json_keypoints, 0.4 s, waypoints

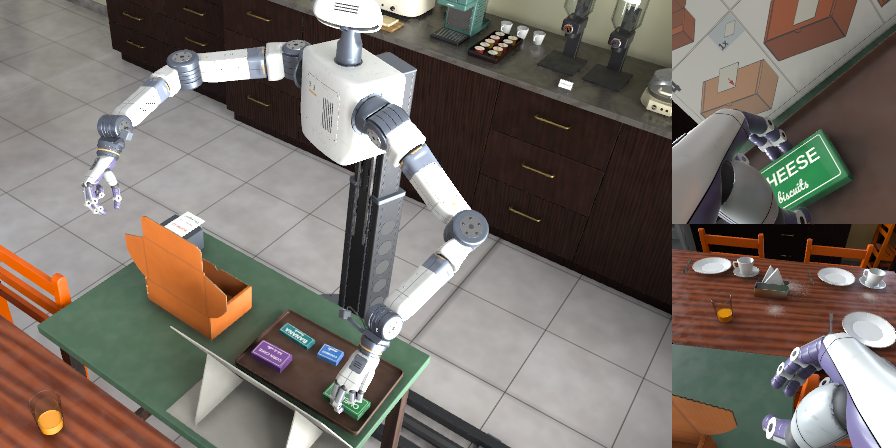R 731 -119 263, -7 53 -85, 99 14 0, 26, tips 15 26 125, 24 67 125, 6 67 125, -10 40 66, -21 39 60. L 428 594 25, 0 0 -100, -95 -31 0, 56, tips 15 -11 124, 24 -82 125, 6 -82 126, -10 -41 66, -21 -39 60. Base. Camera 1167 1436 1445, -48 -62 -62, -82 57 7
{"right": {"points": [739.2, -182.0, 364.5, 708.0, -122.1, 262.6, 753.4, -115.8, 262.8], "thumb": [15.2, 26.3, 124.5], "index": [23.6, 66.8, 125.4], "middle": [6.0, 67.2, 125.4], "ring": [-9.7, 40.4, 66.2], "little": [-21.4, 39.5, 59.7]}, "left": {"points": [427.4, 593.6, 145.4, 391.7, 582.0, 25.2, 464.1, 605.7, 25.5], "thumb": [14.7, -10.7, 124.4], "index": [23.7, -81.8, 125.4], "middle": [6.3, -82.0, 125.5], "ring": [-9.8, -40.6, 65.6], "little": [-21.1, -38.7, 60.0]}, "base": [0.0, 0.0, 0.000]}

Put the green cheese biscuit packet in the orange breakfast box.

{"right": {"points": [739.1, -182.2, 364.5, 707.9, -122.3, 262.8, 753.4, -115.9, 262.9], "thumb": [15.1, 26.1, 124.5], "index": [23.7, 66.7, 125.6], "middle": [6.0, 67.4, 125.5], "ring": [-9.7, 40.4, 66.4], "little": [-21.0, 39.6, 59.9]}, "left": {"points": [427.3, 593.5, 139.1, 400.4, 584.9, 18.9, 455.3, 602.9, 19.2], "thumb": [15.6, -16.6, 124.6], "index": [23.8, -77.7, 125.5], "middle": [6.3, -76.8, 124.6], "ring": [-9.8, -40.6, 65.1], "little": [-21.1, -38.7, 59.0]}}
